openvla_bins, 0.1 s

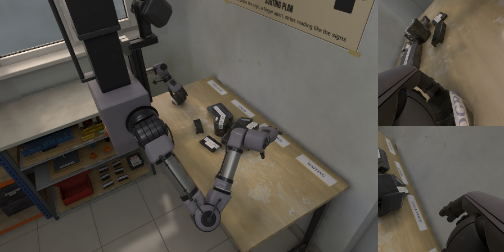R 333 81 1153, 35 58 74, 35 -81 48, 96, tips 15 -12 123, 26 105 124, 5 106 125, -16 106 122, -40 102 103. L -82 -187 1802, 22 65 73, -68 -44 59, 92, tips 15 6 124, 25 -100 126, 5 -101 125, -16 -100 122, -38 -96 106. Base. Camera 1075, -9 -75 -66

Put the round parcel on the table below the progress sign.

128 128 128 128 128 128 255 128 128 128 128 128 128 128 128 128 128 128 128 128 128 128 128 128 128 128 128 128 255 128 128 128 128 127 127 128 128 128 128 128 128 128 128 128 128 128 128
